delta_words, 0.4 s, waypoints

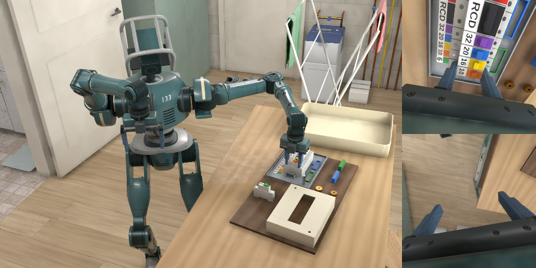R -239 826 1249, 0 100 0, 100 0 6, 110. L 324 1097 1480, 0 100 1, 85 0 -52, 44. Base. Camera 1173, -3 53 85, 100 5 0

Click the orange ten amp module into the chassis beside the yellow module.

R down 1 near 1 tipaway 0 L down 22 tipaway 0 close 11 B500500500
